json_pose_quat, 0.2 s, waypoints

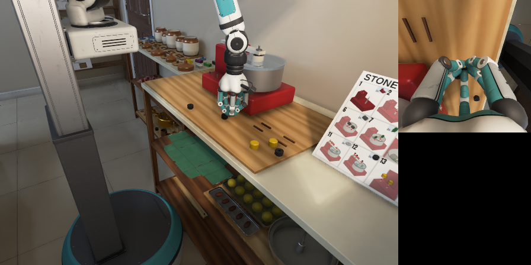R 429 -282 922, 0 0 -100, -56 83 0, 11, tips 0 -12 145, 13 -5 146, 8 11 146, -9 11 146, -14 -5 145. Base. Camera -114 -933 1347, 45 72 -53, 85 -52 0
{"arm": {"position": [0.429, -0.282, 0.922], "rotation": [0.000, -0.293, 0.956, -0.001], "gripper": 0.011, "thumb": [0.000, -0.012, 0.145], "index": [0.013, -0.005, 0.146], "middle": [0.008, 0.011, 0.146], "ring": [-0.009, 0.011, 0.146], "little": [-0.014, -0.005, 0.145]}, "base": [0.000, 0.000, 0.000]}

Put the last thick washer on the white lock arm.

{"arm": {"position": [0.440, -0.262, 0.951], "rotation": [-0.002, -0.320, 0.947, 0.003], "gripper": 0.000, "thumb": [0.000, 0.000, 0.137], "index": [-0.006, 0.002, 0.133], "middle": [-0.004, -0.006, 0.132], "ring": [0.003, -0.005, 0.132], "little": [0.006, 0.002, 0.132]}}
